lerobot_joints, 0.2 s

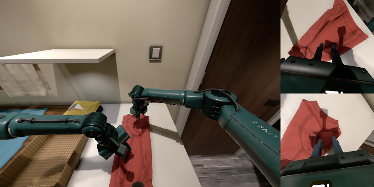R joints 88 9 -97 75 -107 81 19, 556 -14 76, 27 -8 -96, 72 -65 25, 32. L joints 83 44 -96 130 76 -63 -58, 337 58 80, 8 -37 -92, -56 75 -35, 26. Torso joints 337. Base. Head -1 31. Camera 119 -2 507, 85 -2 -52, -2 -100 0
{"right_j1.pos": 87.6, "right_j2.pos": 9.3, "right_j3.pos": -96.9, "right_j4.pos": 74.7, "right_j5.pos": -106.7, "right_j6.pos": 80.5, "right_j7.pos": 19.1, "right_grip.pos": 29, "left_j1.pos": 83.1, "left_j2.pos": 44.4, "left_j3.pos": -95.8, "left_j4.pos": 130.1, "left_j5.pos": 76.0, "left_j6.pos": -63.0, "left_j7.pos": -57.7, "left_grip.pos": 24, "t1.pos": 336.5, "forward.pos": 0.0, "left.pos": 0.0, "turn_left.pos": 0.0, "pan.pos": -1.2, "tilt.pos": 31.4}

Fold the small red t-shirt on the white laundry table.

{"right_j1.pos": 87.1, "right_j2.pos": 11.5, "right_j3.pos": -95.9, "right_j4.pos": 73.8, "right_j5.pos": -104.4, "right_j6.pos": 78.6, "right_j7.pos": 9.3, "right_grip.pos": 26, "left_j1.pos": 83.6, "left_j2.pos": 44.3, "left_j3.pos": -95.0, "left_j4.pos": 125.3, "left_j5.pos": 78.9, "left_j6.pos": -64.7, "left_j7.pos": -55.5, "left_grip.pos": 27, "t1.pos": 336.5, "forward.pos": 0.0, "left.pos": 0.0, "turn_left.pos": 0.0, "pan.pos": -1.2, "tilt.pos": 31.4}
